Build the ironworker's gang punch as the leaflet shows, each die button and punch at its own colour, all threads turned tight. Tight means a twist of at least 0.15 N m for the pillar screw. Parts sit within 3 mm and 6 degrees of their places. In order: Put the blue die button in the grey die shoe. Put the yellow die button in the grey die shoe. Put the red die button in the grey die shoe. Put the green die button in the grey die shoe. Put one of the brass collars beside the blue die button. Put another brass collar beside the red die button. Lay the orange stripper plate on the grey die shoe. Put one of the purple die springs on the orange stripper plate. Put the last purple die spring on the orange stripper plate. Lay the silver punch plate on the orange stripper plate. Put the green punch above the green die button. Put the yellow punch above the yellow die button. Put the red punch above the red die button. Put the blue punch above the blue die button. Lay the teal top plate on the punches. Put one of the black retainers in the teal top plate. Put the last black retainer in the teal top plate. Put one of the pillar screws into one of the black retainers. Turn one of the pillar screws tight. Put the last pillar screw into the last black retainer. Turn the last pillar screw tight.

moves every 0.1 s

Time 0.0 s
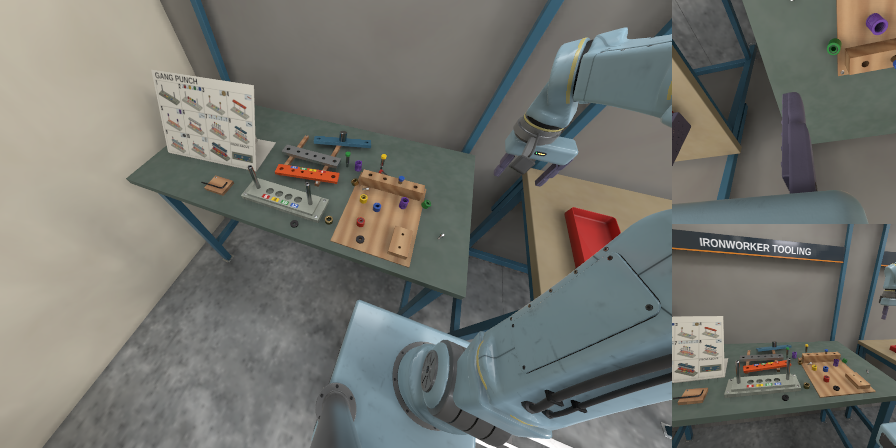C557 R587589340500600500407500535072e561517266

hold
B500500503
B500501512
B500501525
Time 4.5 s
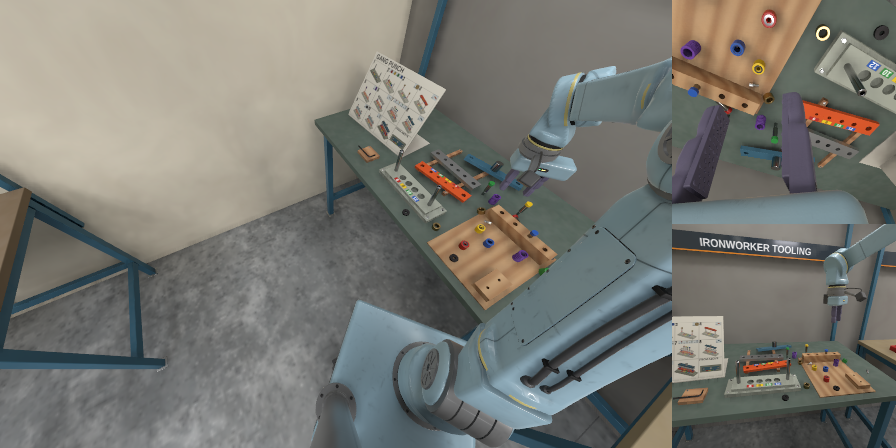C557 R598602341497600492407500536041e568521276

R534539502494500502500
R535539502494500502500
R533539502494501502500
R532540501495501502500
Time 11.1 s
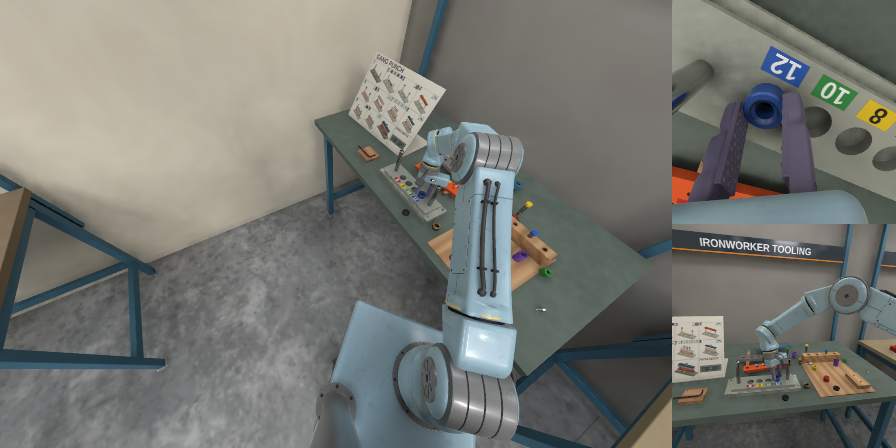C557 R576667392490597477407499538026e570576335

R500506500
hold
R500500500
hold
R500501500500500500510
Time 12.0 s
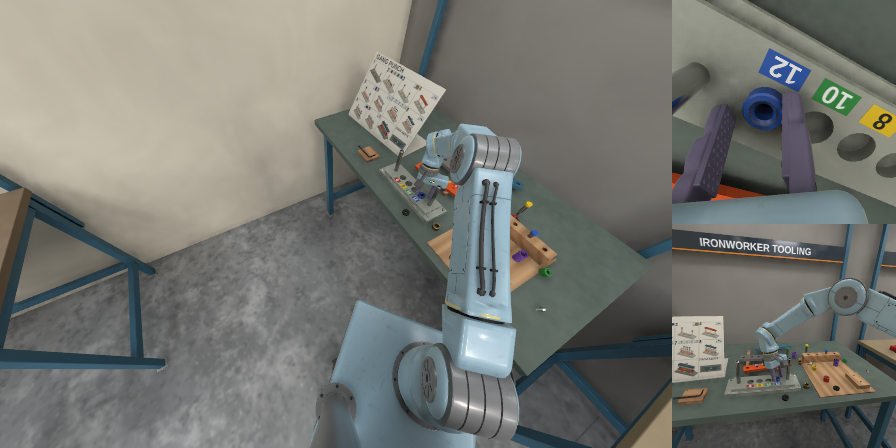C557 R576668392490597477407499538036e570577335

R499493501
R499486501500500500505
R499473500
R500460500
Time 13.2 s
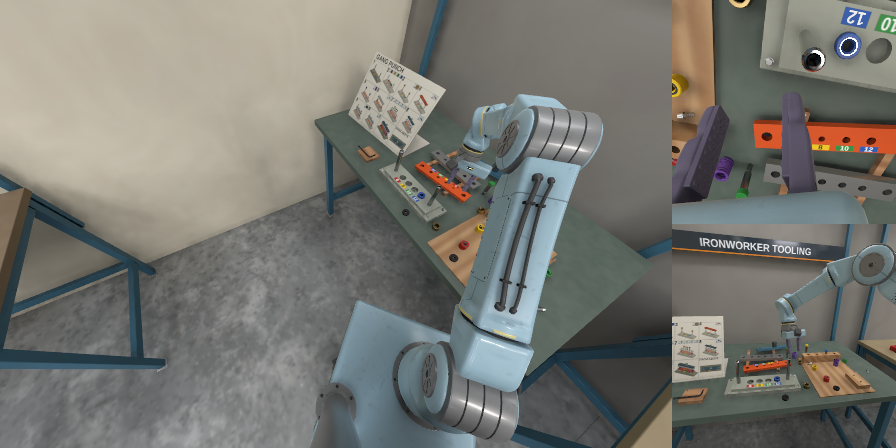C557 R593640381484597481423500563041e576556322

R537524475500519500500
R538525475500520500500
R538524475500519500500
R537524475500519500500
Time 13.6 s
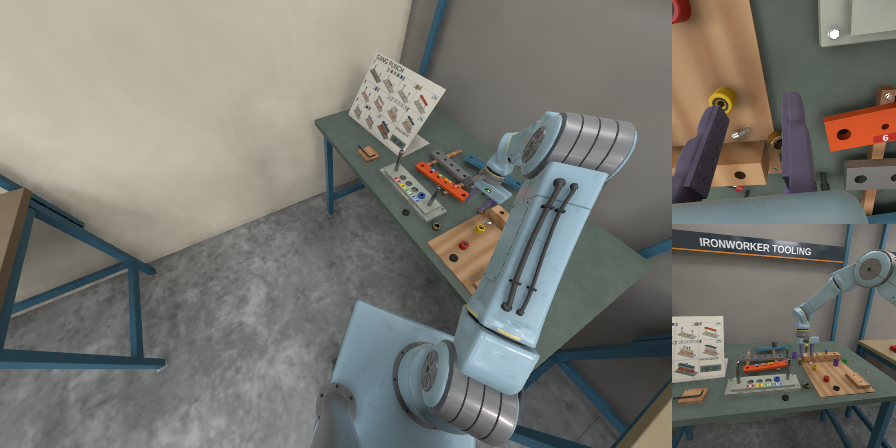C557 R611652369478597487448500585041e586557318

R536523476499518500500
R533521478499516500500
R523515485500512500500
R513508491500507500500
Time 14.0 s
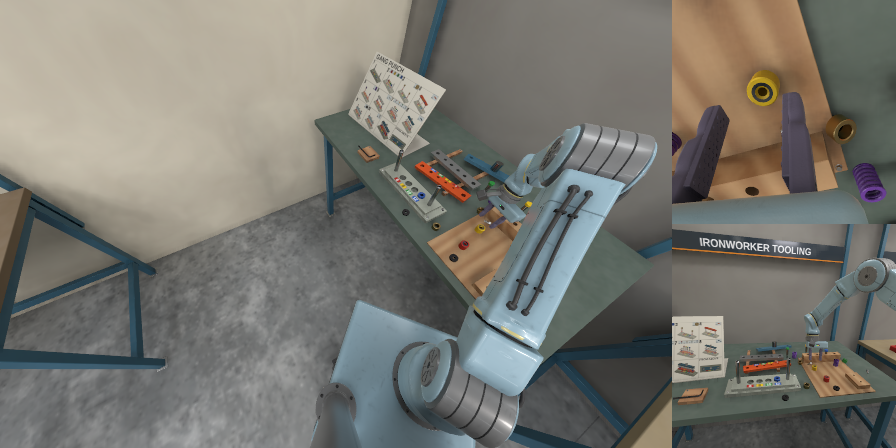C557 R624660361475597492467500595041e595560316

R506503496500503500500
hold
R500500500
hold
R500501500
R500506500
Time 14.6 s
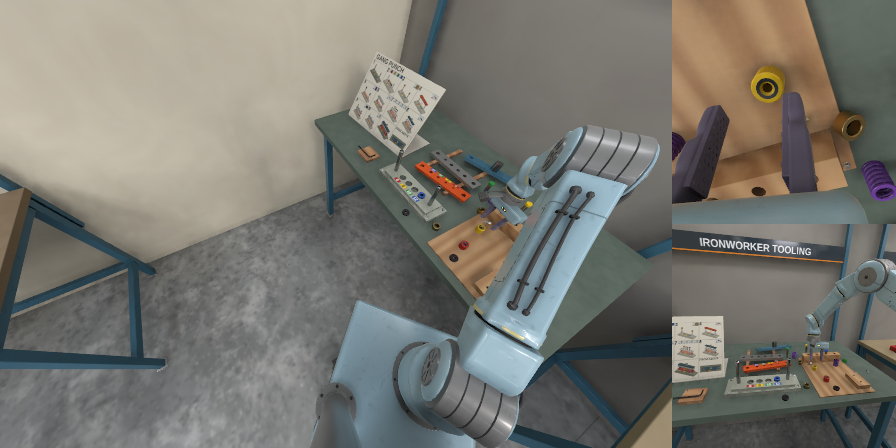C557 R625661360475597492469500595041e596561316

R500512500
R500518500
R500520499
R501517499
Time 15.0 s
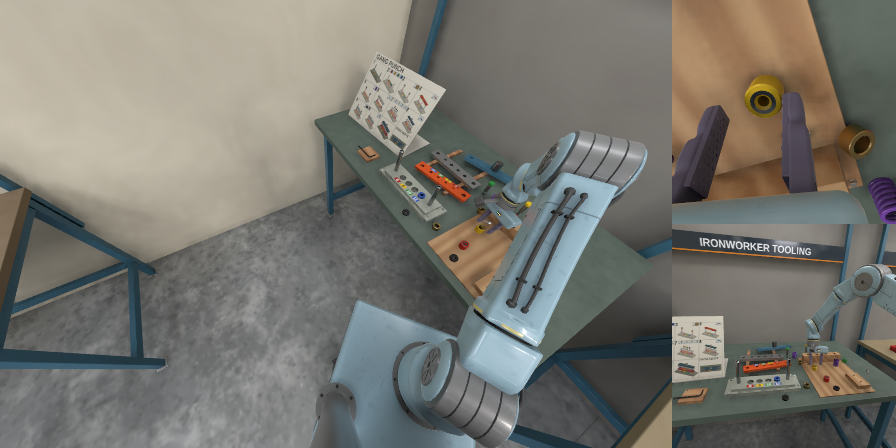C557 R625668360475597492469500595041e598565318

R501511498
hold
R500501500
hold
R500500500500500500460
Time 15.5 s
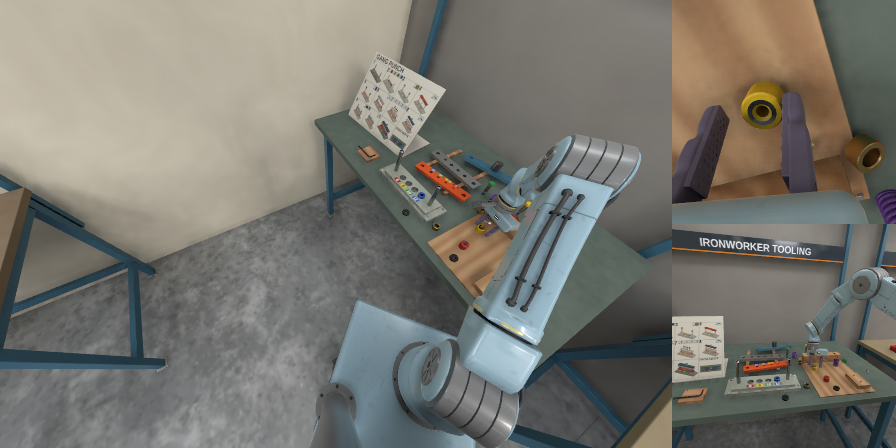C557 R625671360475597492469500595041e599566318

hold
hold
hold
hold
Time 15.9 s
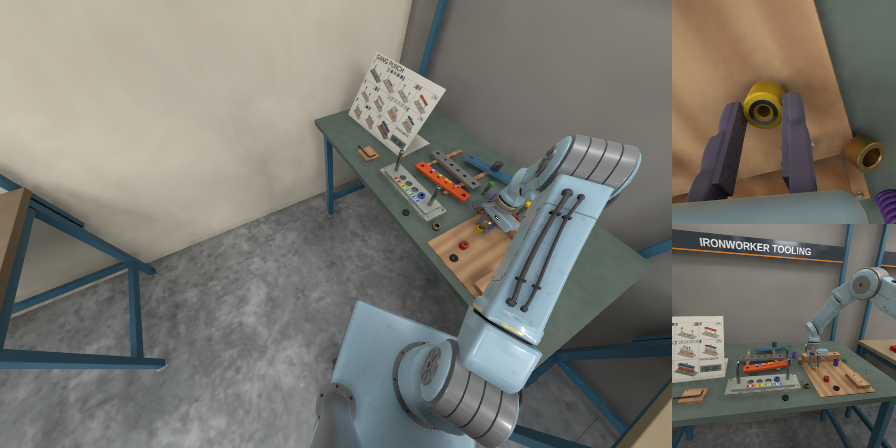C557 R625671360475597492469500595027e599566318

hold
hold
hold
R500494500
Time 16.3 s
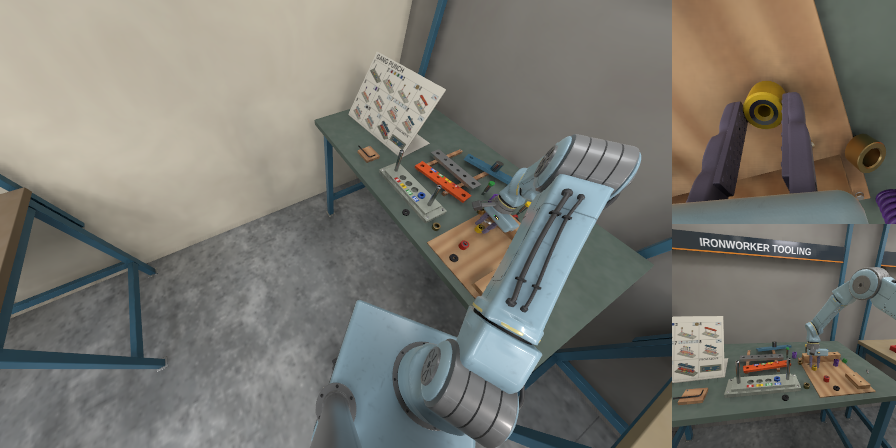C557 R625671360475597492469500595026e599566318

R500486500
R500472500
R498462502500501500500
R486463513500504500500
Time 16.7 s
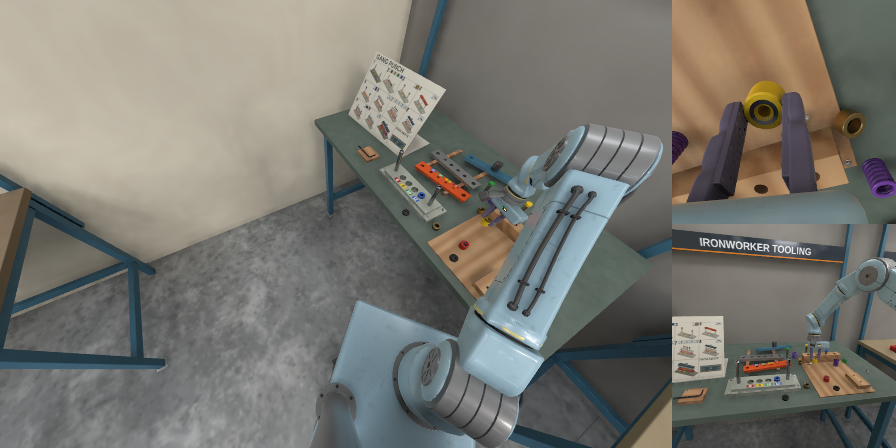C557 R624658361475597493470500596026e596560316

R473469526500507500500
R465478534500509500500
R463482536500510500500
R462483537500510501500
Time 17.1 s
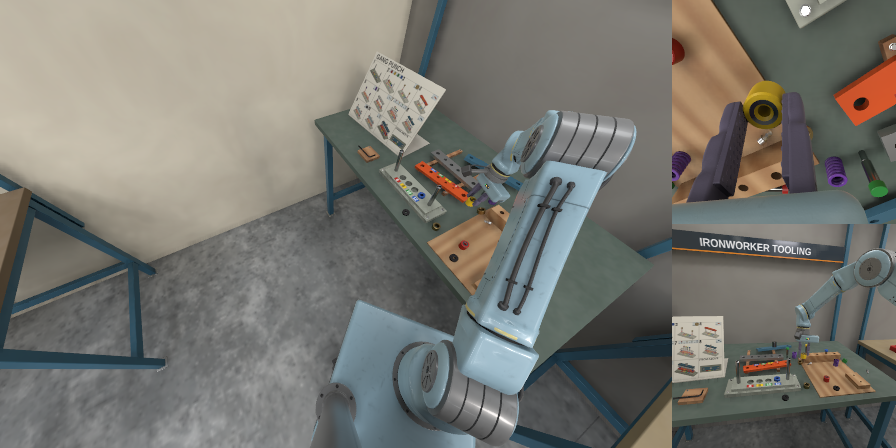C557 R609648375475597496484500599026e585556318

R463484536500510501500
R463484536500510500500
R462484537500510500500
R461484537500511500500
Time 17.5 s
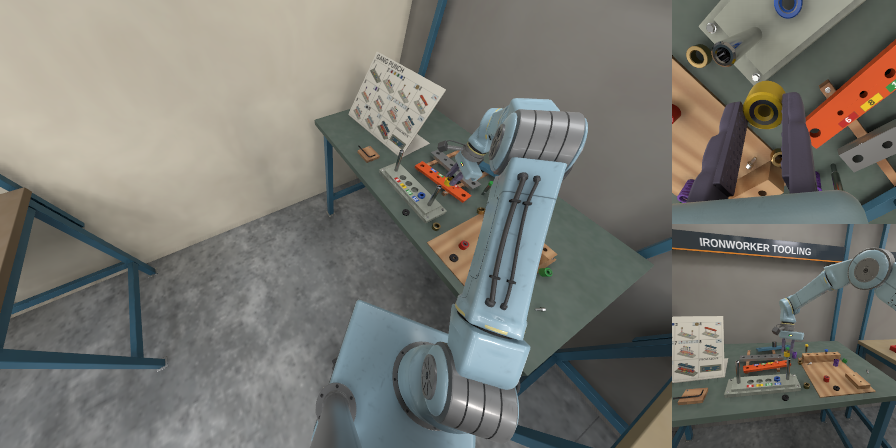C557 R594641389474597499498500600026e575558324

R463485536501511500500
R462487537501510501500
R462494537500510501500
R468514532500509500500
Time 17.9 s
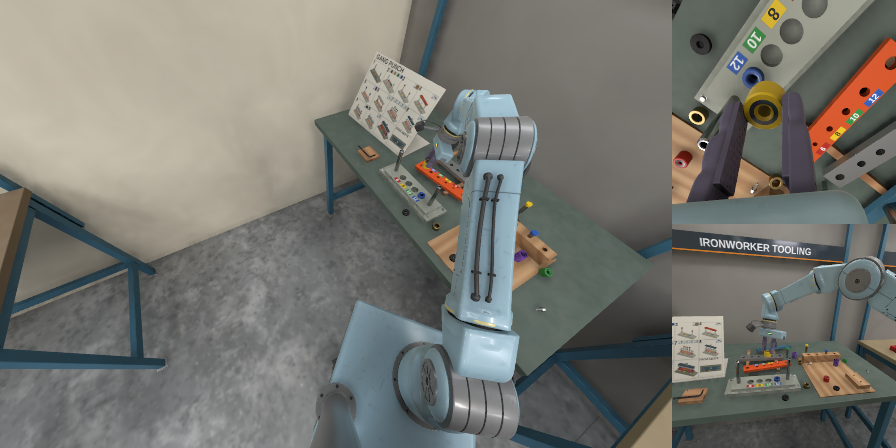C557 R575637407474596504515500599026e565564330

R476532523501507500500
R487544513
R497544504
R501534500500500500500
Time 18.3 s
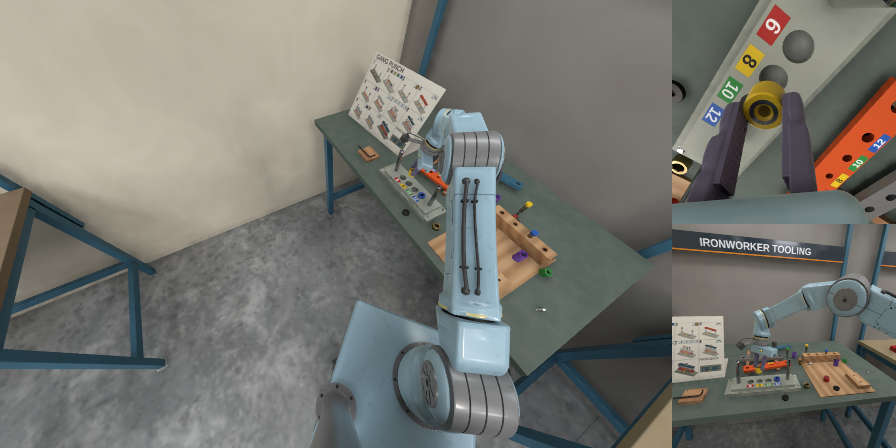C557 R570653412474596506520500598026e562575336

R501522499
R500510499
hold
hold
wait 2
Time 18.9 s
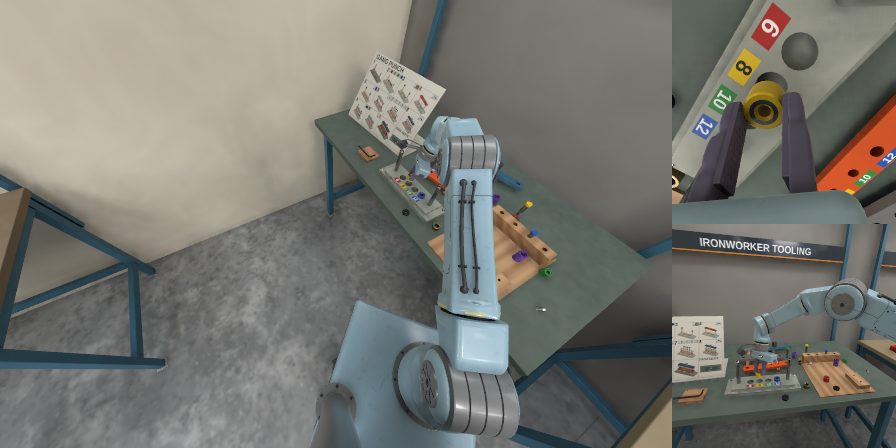C557 R570659412474596505520500598026e563578337

R501506500
R501513500499500499500
R501515500
R500513499500500499500
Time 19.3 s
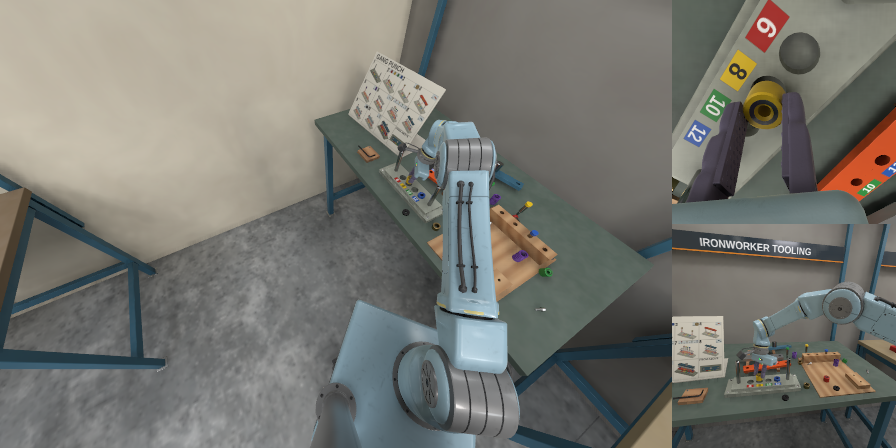C557 R571663412475597504520501598026e563581338

R500512499
R499511500
R500507500
hold
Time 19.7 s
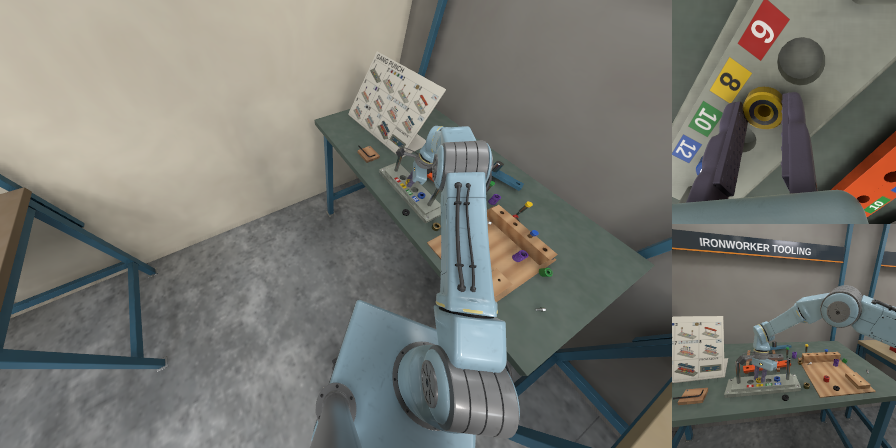C557 R570668412475597505520500598026e562583339

hold
hold
R500500500500500500510
hold
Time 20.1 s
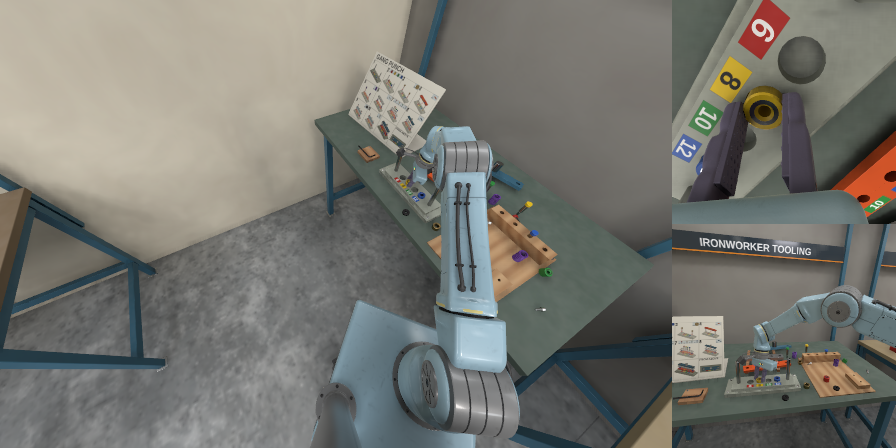C557 R571668412475597505520500598026e563583339

hold
hold
R500497501
R500491502
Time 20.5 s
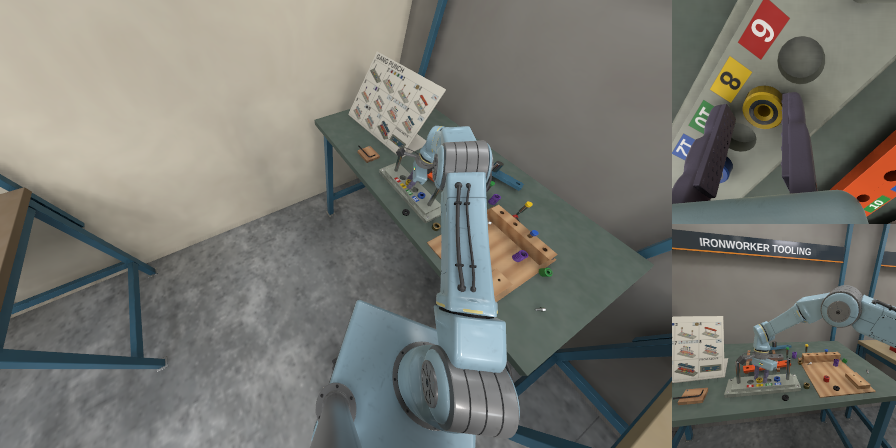C557 R571667412475597505520500598036e563583339

R500480501500500500505
R500466500
R501455499
R501451498
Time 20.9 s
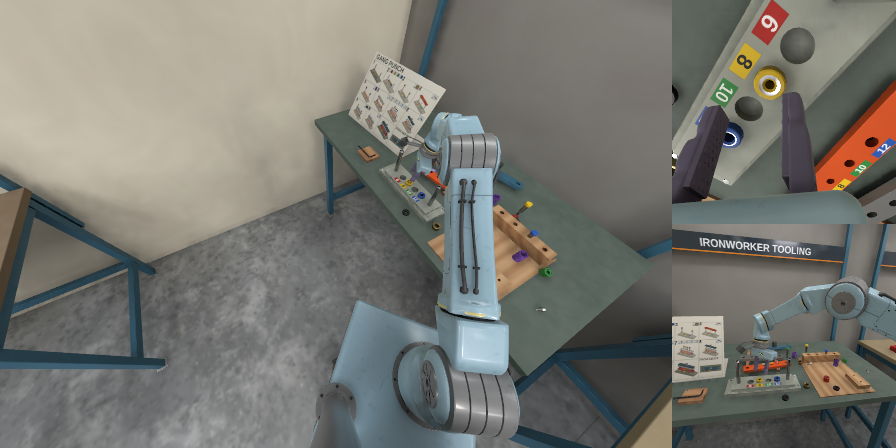C557 R571654412475597505520500598041e562576336

R505454489
R513462476
R520475464
R523490458
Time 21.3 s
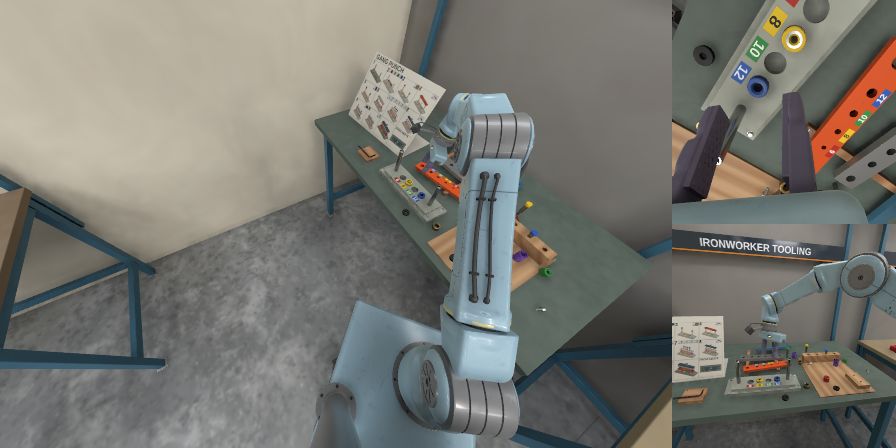C557 R575638405475597505520500598041e563560328

R524500455
R524502454
R525502454
R525502453
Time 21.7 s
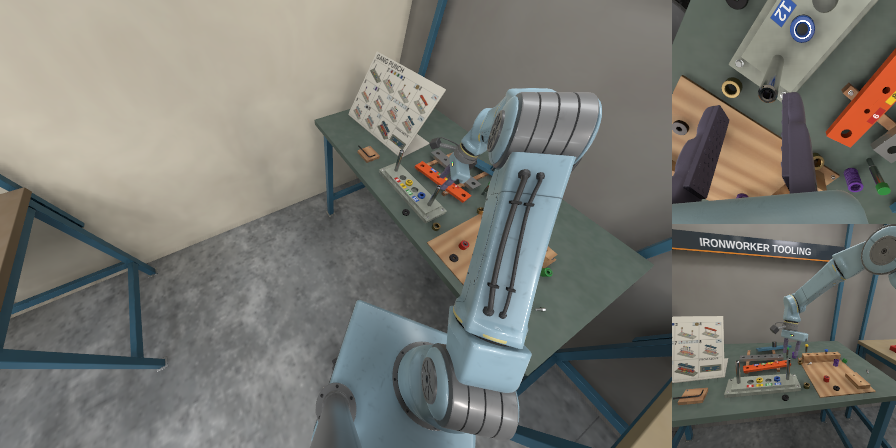C557 R587638382475597505520500598041e568547317

R525502454
R524502455
R524503455
R525505454
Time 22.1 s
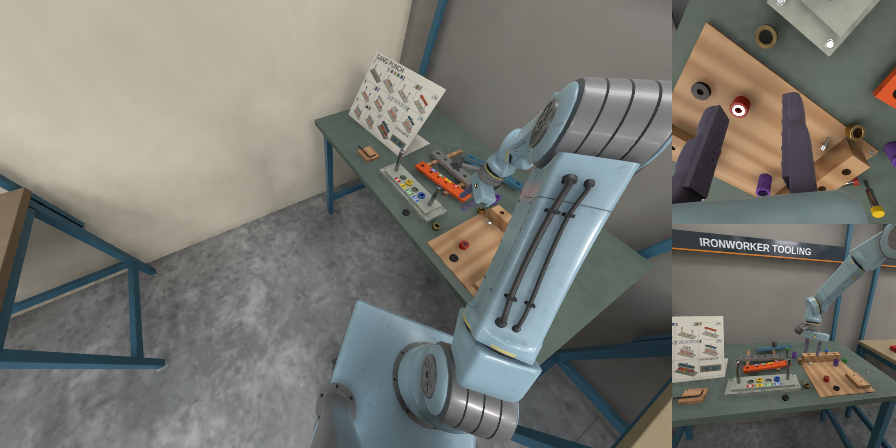C557 R598639362475597505520500598041e573539307

R522513458
R520525463500500501500
R514535473
R509540484
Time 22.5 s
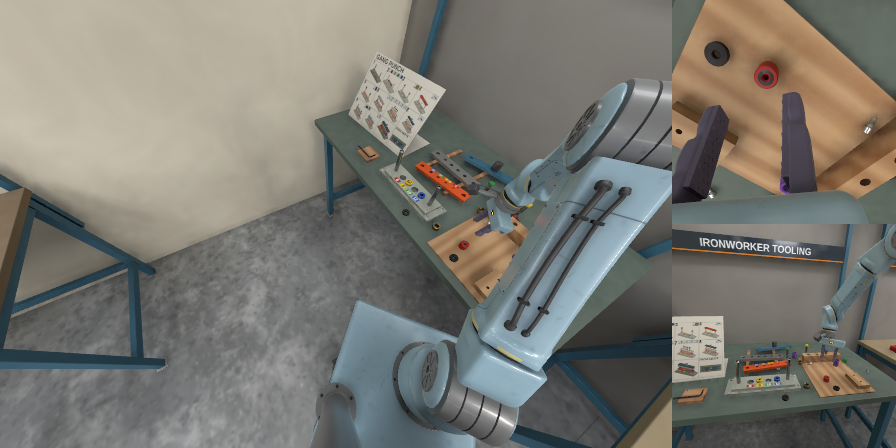C557 R606647347474597506520499598041e581539304

R503536493
R501525498
R500513500
hold
